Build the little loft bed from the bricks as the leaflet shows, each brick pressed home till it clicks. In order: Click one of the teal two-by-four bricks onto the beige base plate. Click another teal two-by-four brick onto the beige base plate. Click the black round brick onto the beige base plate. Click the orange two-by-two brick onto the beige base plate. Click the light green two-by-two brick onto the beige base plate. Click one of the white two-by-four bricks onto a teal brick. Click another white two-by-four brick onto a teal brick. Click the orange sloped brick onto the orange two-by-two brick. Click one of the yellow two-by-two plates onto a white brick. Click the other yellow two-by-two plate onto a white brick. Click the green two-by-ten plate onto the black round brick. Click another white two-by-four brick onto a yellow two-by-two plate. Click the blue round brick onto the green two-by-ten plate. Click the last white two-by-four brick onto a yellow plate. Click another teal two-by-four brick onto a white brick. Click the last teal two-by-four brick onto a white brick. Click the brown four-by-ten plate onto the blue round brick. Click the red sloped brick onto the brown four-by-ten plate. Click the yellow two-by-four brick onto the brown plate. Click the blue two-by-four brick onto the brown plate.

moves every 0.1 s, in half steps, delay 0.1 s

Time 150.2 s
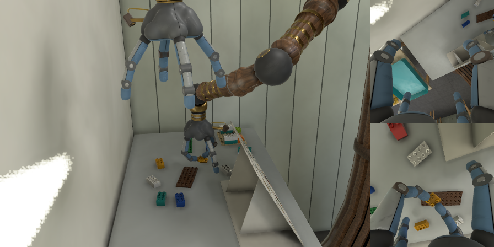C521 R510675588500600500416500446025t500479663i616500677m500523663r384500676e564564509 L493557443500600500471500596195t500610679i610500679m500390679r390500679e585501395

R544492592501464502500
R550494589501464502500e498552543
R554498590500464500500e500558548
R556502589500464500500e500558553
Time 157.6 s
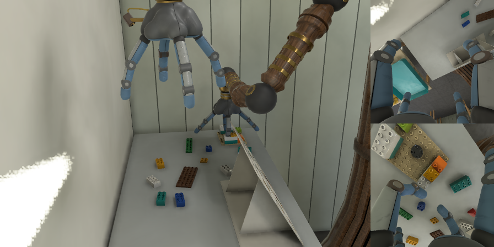C521 R542675647499600500500500400042t500469662i645500658m500531662r354500657e564599548 L493557444500600500471500596195t500610679i610500679m500390679r390500679e585501396

R435510424500512500500e496464447
R434514427500512500500e498466453
R435518426500510500500e499468459
R438524427500510500500e499472465
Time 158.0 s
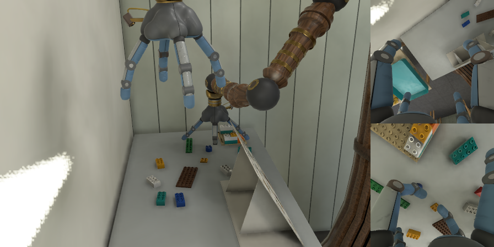C521 R527678631500600501490501401042t500469662i646500657m500531662r354500658e563592536 L493557443500600500471500596195t500610679i610500679m500390679r390500679e585501396

R445528437498510501500e500480476
R453528447498508501500
R472522469
R490514487
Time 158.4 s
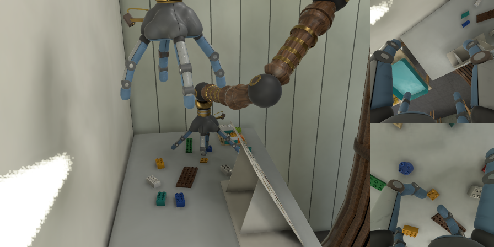C521 R515684617500600500483500401042t500469662i646500657m500531662r354500658e563587530 L493557443500600500471500596195t500610679i610500679m500390679r390500679e585501396

R499506498
R501502502
R501502502
hold
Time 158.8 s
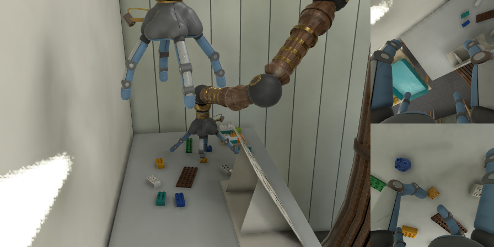C521 R514685616500600500484500401042t500469662i646500657m500531662r354500658e563587529 L493557443500600500471500596195t500610679i610500679m500390679r390500679e585501396

hold
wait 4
R503506501
R503514501
R502520499
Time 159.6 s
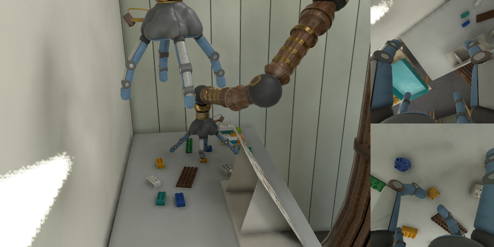C521 R514686616500600500484500401042t500469662i646500657m500531662r354500658e563587529 L493557443500600500471500596195t500610679i610500679m500390679r390500679e585501396

R502524499
R503526501
R503524501501502502500
R503518501
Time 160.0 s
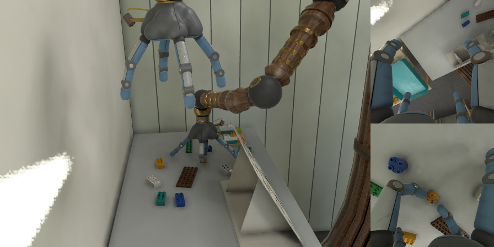C521 R514691616500600500484500401042t500469662i646500657m500531662r354500658e564589531 L493557443500600500471500596195t500610679i610500679m500390679r390500679e585501396

R503510501500500500500
R501504502
hold
hold
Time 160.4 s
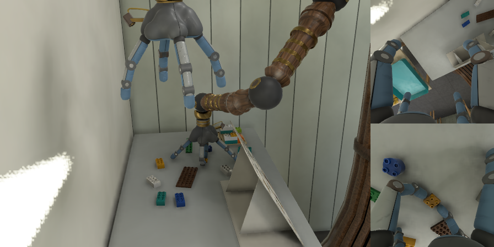C521 R514694616500600500483500401042t500469662i646500657m500531662r354500658e564589532 L493557443500600500471500596195t500610679i610500679m500390679r390500679e585501396

Rt500502501m500498501
Rt500505501m500496501
Rm500496500
Rt500505500m500495500
Rt500505500m500495500
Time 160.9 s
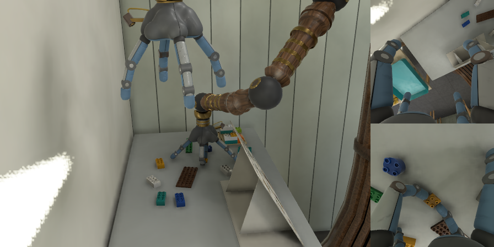C521 R514694616500600500483500401034t500474663i646500657m500527663r354500658e564589532 L493557443500600500471500596195t500610679i610500679m500390679r390500679e585501396

Rt500505500m500495500
Rt500502500m500495500
Rt500501498i499500501m500498498
Rt500503497i496500504m500495496r503500503
Ri494500505r506500505
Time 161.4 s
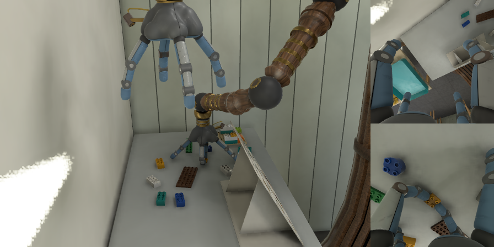C521 R514694616500600500483500401027t500477663i646500657m500523663r354500658e564589532 L493557443500600500471500596195t500610679i610500679m500390679r390500679e585501396

Ri492500506r507500506
R503494501i492500506m500496498r506500505
R503486501i493500505r506500504
R500482500t500503499i494500504r504500503
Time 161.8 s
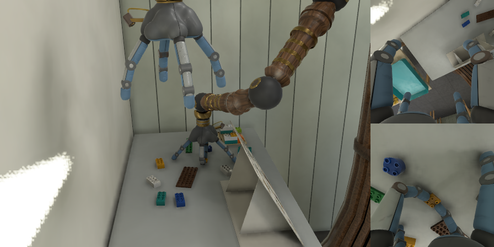C521 R514694616500600500483500401025t500478662i637500664m500523662r361500663e564589531 L493557443500600500471500596195t500610679i610500679m500390679r390500679e585501396

R500480500t500504498i493500505m500495497r505500503e501498497
R503480501i493500505m500494497r508500505
R503480501t500505497i492500505m500493496r508500505
R503486501i492500505r508500505
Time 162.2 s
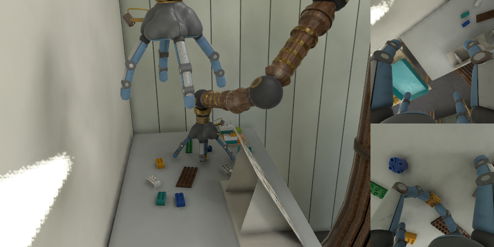C521 R514690616500600500483500401025t500478662i629500670m500523662r368500668e564588530 L493557443500600500471500596195t500610679i610500679m500390679r390500679e585501396

R503492501i493500504m500492496r508500505
Ri494500503r508500504
hold
Ri497500501m500492495r504500502
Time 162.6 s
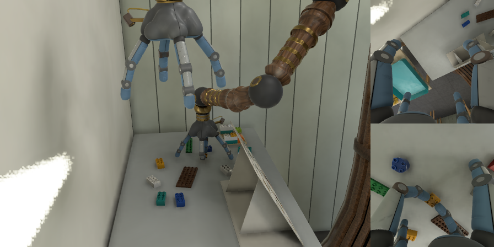C521 R514688616500600500483500401025t500479663i620500675m500523663r378500674e564587530 L493557443500600500471500596195t500610679i610500679m500390679r390500679e585501396

Ri497500501r504500502
Rt500506496i499500500m500490493r502500501
R501494502t500509494i502500499m500486490r498500499
R501490502i504500498r496500498
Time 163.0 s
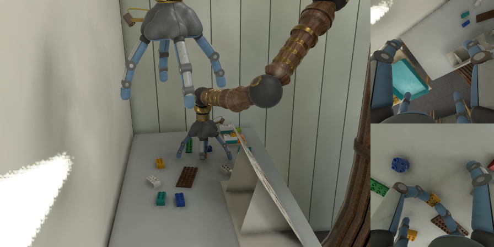C521 R514688616500600500483500401025t500478663i617500676m500523663r383500677e564587530 L493557443500600500471500596195t500610679i610500679m500390679r390500679e585501396

R503488501t500510493i504500498m500484489r496500498
R503490503t500511493
R505488506t500511492m500483488
R511482515500498500500
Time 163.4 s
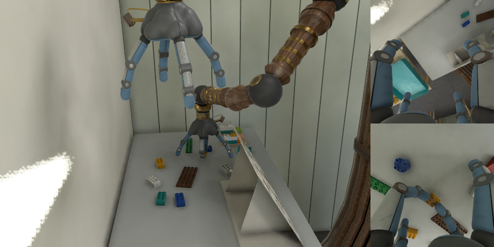C521 R515686617500600500483500401025t500479663i621500675m500523663r379500675e563587529 L493557443500600500471500596195t500610679i610500679m500390679r390500679e585501396

R527472536500496500500t500512491i499500501m500481487r501500500
R545466559500492500500i498500501m500481486r502500501e494516525
R555466576500490500500t500513490i497500502m500480485r503500501e493524538
R557470582498490501500e489526547
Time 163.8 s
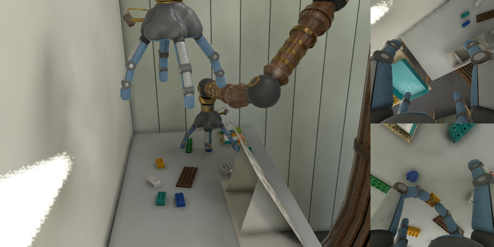C521 R521679626500600501488501401025t500479663i620500675m500523663r380500675e563588531 L493557443500600500471500596195t500610679i610500679m500390679r390500679e585501396

R556474584498490501500i497500501r503500501e487526554
R555476587500490500500e489528558
R553478586500488500500e490526564
R552480589500488500500e492528570
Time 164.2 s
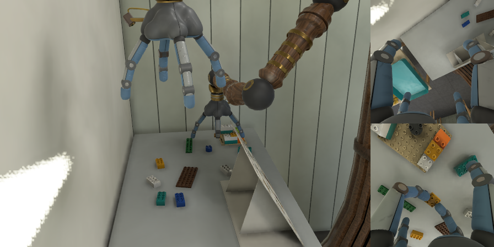C521 R533674645500600500496500400025t500479663i616500677m500523663r383500676e560594543 L493557444500600500471500596195t500610679i610500679m500390679r390500679e585501396

R549486592500490500500
R545492594500490500500
R539498594500490500500
R535504596503492501500e498522587
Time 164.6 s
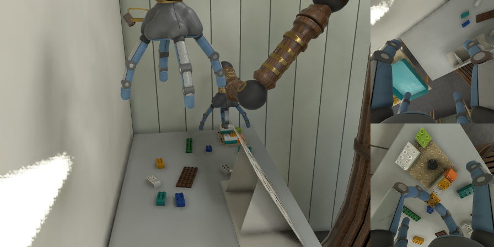C521 R543671665500600499504499400025t500479663i616500677m500523663r383500676e558600560 L493557444500600500471500596195t500610679i610500679m500390679r390500679e585501396

R532512598503496501500e500518586
R530518594e498510587
R521522580e498504573
R516524563
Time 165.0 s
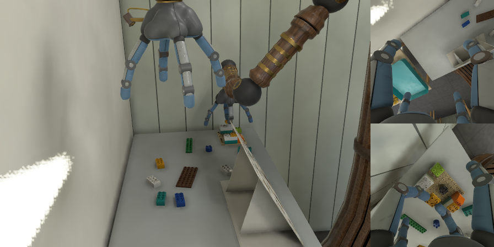C521 R550674686500600499507499400025t500479663i616500677m500523663r383500676e557603581 L493556444500600500471500596195t500610679i610500679m500390679r390500679e585501396

R510518535
R503510512
R501504502
R502504499
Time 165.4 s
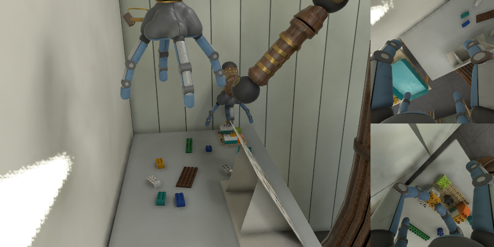C521 R551678693500600500507500400025t500479663i616500677m500523663r383500676e557604590 L493557444500600500471500596195t500610679i610500679m500390679r390500679e585501396

R502504499
R502504499
hold
hold
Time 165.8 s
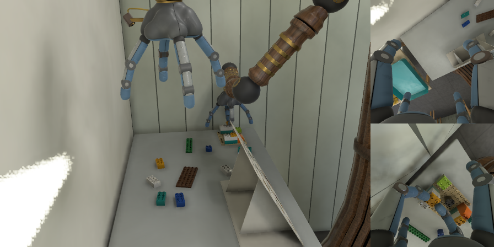C521 R551680693500600500507500400025t500479663i616500677m500523663r383500676e558604590 L493557444500600500471500596195t500610679i610500679m500390679r390500679e585501396

hold
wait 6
R504500498503500501500
R503500497504500500500
R503502497
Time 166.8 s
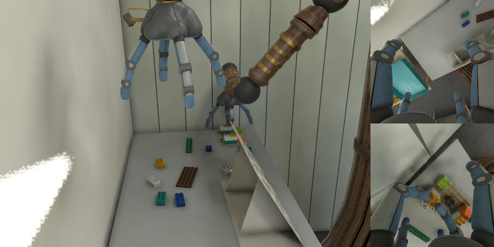C521 R551680693500600501507501400025t500479663i616500677m500523663r383500676e558604589 L493557444500600500471500596195t500610679i610500679m500390679r390500679e585501396

R502504499
R502504499
R500504500
R500504500
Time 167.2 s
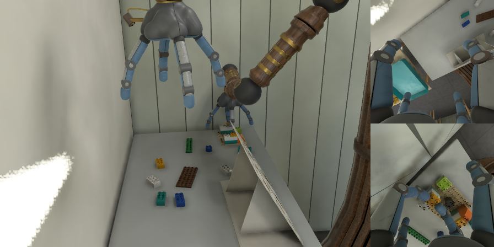C521 R552681693500600502507502400025t500479663i616500677m500523663r383500676e559605588 L493557444500600500471500596195t500610679i610500679m500390679r390500679e585501396

R502502499
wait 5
R502498499
R504494498
hold
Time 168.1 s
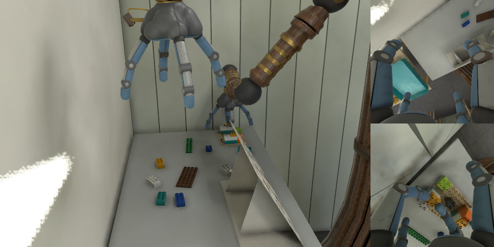C521 R551681693500600502507502400025t500479663i616500677m500523662r383500676e559605588 L493557444500600500471500596195t500610679i610500679m500390679r390500679e585501396

R501496497
R501498497
R501502497
hold
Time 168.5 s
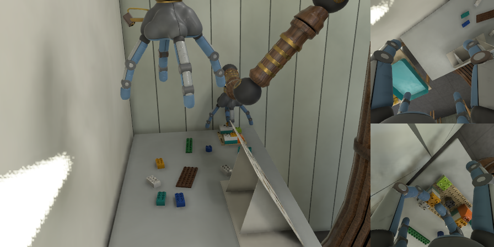C521 R551681693500600502507502400025t500479663i616500677m500523663r383500676e559605588 L493557444500600500471500596195t500610679i610500679m500390679r390500679e585501396

R502502499
hold
hold
Rt500514489i499500501m500480486r501500501
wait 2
R502504499
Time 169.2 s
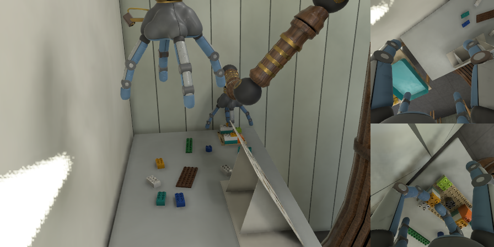C521 R551681693500600502507502400025t500479663i615500677m500523663r384500677e559605588 L493557444500600500471500596195t500610679i610500679m500390679r390500679e585501396

R502508499
R502512499
R502518499
R502520499
R504520498
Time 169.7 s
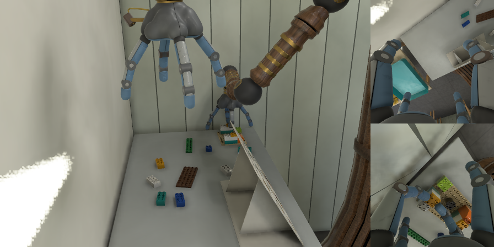C521 R551683693500600502507502400025t500479662i615500677m500523662r384500677e559605588 L493557443500600500471500596195t500610679i610500679m500390679r390500679e585501396

hold
hold
hold
R502510499t500507496m500489494
R502502499t500500501m500499500
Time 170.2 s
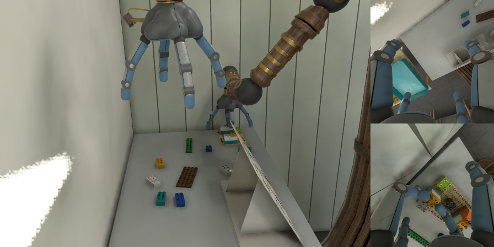C521 R551683692500600503507503400025t500478662i615500677m500523661r384500677e559605588 L493557443500600500471500596195t500610679i610500679m500390679r390500679e585502396

R503502501t500499500m500501500
R503500501t500498500m500502500
R502492499t500497500m500503500
R502484499t500497500m500503501
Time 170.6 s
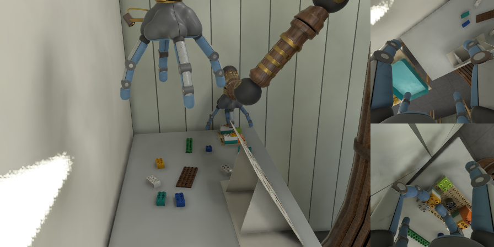C521 R551683693500600502507502400028t500477662i615500677m500524661r384500677e559605588 L493557444500600500471500596195t500610679i610500679m500390679r390500679e585502396

R502480499498502501500t500494500i513500493m500506501r487500494
R501478497t500494500i517500491r481500489e496496502
R498480496498504501500t500496501i520500488r482500489
R493482494498510501500t500498501i516500489r486500490
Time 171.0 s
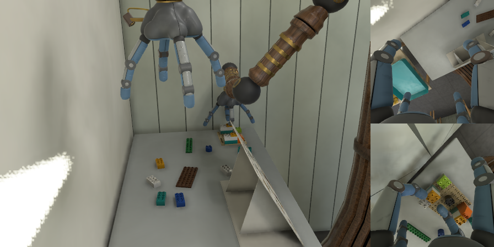C521 R551679692500600501506501400040t500470662i629500671m500530662r370500670e558604588 L493556444500600500471500596195t500610679i610500679m500390679r390500679e585501396

R482482489498520501500i513500490r488500491
R472482482499528498500i509500493r491500493
R463484477499534498500
R462488474500538500500i502500498r498500498
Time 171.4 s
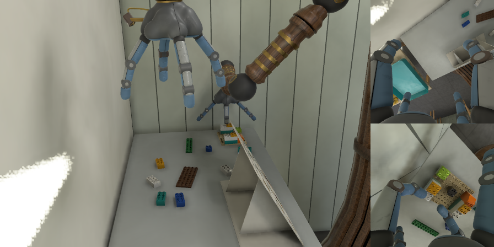C521 R546675690500600500489500401042t500469663i645500659m500530662r355500659e553600587 L493556444500600500471500596195t500610679i610500679m500390679r390500679e585501396

R462492474500538500500m500501501r499500499
R459494473500536500500e478474475
R459496473500538500500i501500499r497500497e480476476
R459498473500538500500
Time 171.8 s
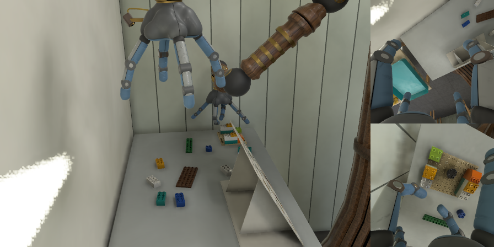C521 R537674684500600500460500408043t500469663i645500658m500531663r356500660e547593582 L493557444500600500471500596195t500610679i610500679m500390679r390500679e585501396

R456500472500536500500
R457502469500536500500
R457504469500536500500
R457504469500536500500
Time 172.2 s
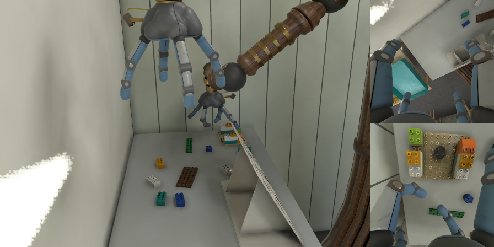C521 R526675677500600500435500424043t500469663i646500658m500531663r356500660e542587577 L493557444500600500471500596195t500610679i610500679m500390679r390500679e585501396

R458504471500538500500
R456504472500538500500
R458508471500536500500e490482487
R461508472500536500500e492484486
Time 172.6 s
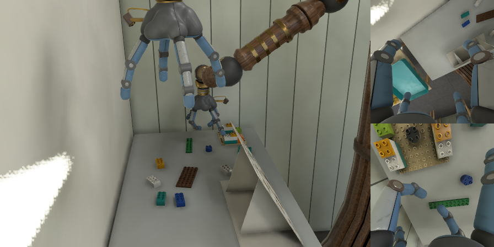C521 R517676671500600500416500446043t500469663i646500658m500531663r356500660e538580573 L493557444500600500471500596195t500610679i610500679m500390679r390500679e585501396

R459508473501536502500e491482489
R459510473501538502500e490482492
R461514472500538500500e491484495
R461514472500536500500
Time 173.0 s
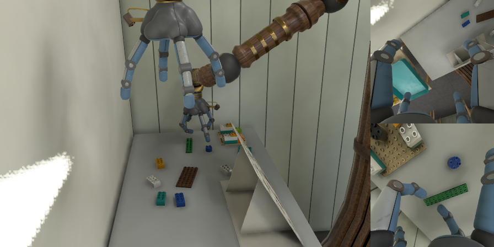C521 R507679665500600501404500472043t500469663i646500658m500531663r356500660e536576570 L493557444500600500471500596195t500610679i610500679m500390679r390500679e585501396

R462518475500536500500
R467520476500534500500
R476516482501526502500
R487512491501514502500
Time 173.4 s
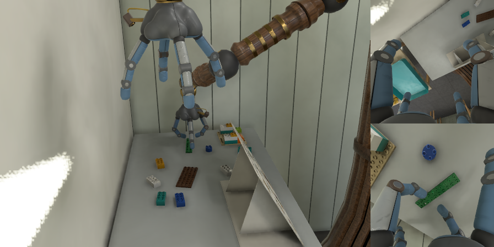C521 R499683660501600501400501498043t500469663i646500658m500531663r356500660e534573570 L493557444500600500471500596195t500610679i610500679m500390679r390500679e585501395

R498508496498506501500
R502506499
R502502499
R502500499
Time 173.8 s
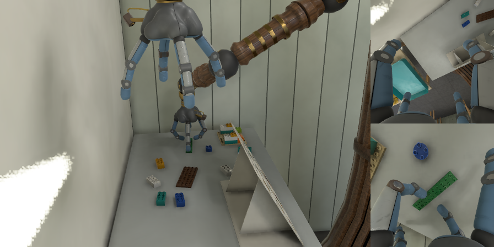C521 R498686659500600500400500503043t500469663i646500658m500531663r356500660e534573571 L493557444500600500471500596195t500610679i610500679m500390679r390500679e585501395

hold
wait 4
R502504499
R501510497
R501518497
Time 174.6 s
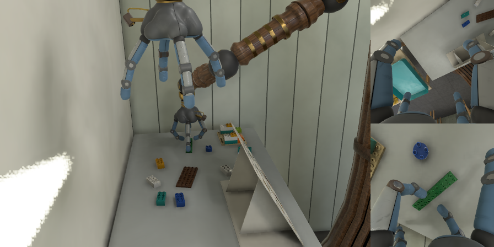C521 R498686659500600500400500503043t500469663i646500658m500531663r356500660e534574571 L493557444500600500471500596195t500610679i610500679m500390679r390500679e585501395

R501522497
R504524498
R504524498
R502518499
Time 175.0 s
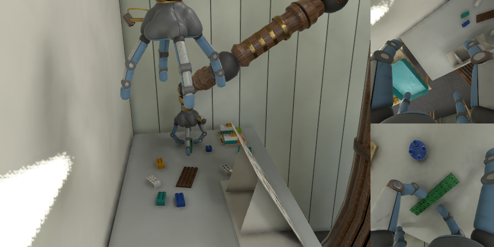C521 R497691658500600500400500503043t500469663i646500658m500531663r356500660e535576573 L493557444500600500471500596195t500610679i610500679m500390679r390500679e585501395

R502508499
R502502499
hold
hold
Rt500505500m500495500r498500498
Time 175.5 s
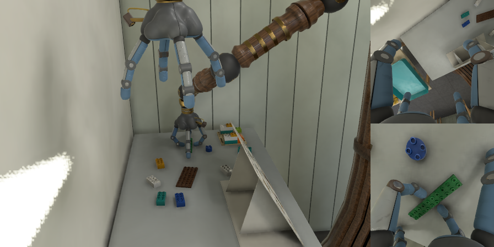C521 R497694658500600500400500503042t500469663i646500658m500531663r356500660e536577574 L493557444500600500471500596195t500610679i610500679m500390679r390500679e585501396

hold
Rt500505500m500495500
Rt500505500m500495500
Rt500505500m500495500
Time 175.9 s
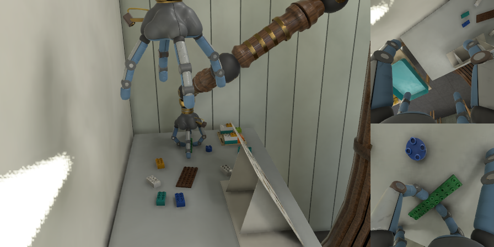C521 R497694658500600500400500503032t500475663i646500658m500526663r357500661e536577574 L493557444500600500471500596195t500610679i610500679m500390679r390500679e585501396

Rt500505500m500495500
Rt500500499m500499499
Rt500502498i496500503m500496497r499500499
R503496501t500502497i492500506m500495496r502500501
R503488501t500503498i492500506m500495497r503500502
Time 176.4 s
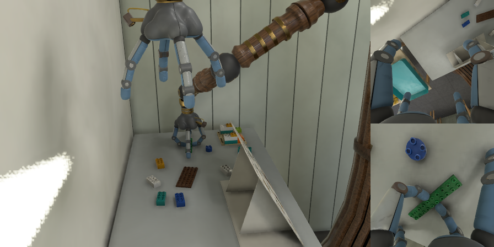C521 R497694658500600500400500503027t500477663i645500658m500523663r358500661e536577574 L493557444500600500471500596195t500610679i610500679m500390679r390500679e585501396

R502482499i494500505r502500502
R502480499t500503499i495500504r500500499
R502480499t500504498i493500505m500495497r500500499e501500493
R502478499i492500505m500494497r501500501
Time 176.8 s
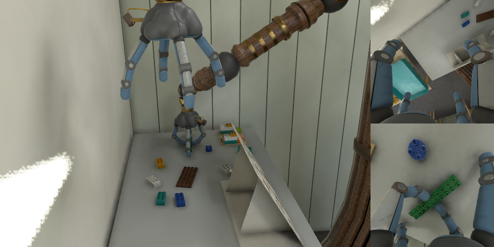C521 R497691659500600500400500503025t500478662i636500665m500523662r365500667e535575573 L493557444500600500471500596195t500610679i610500679m500390679r390500679e585501396

R502480499t500505497i492500505m500493496r501500501
R502488499i492500505r501500500
Ri492500505r501500501
R503498501i491500504r501500501
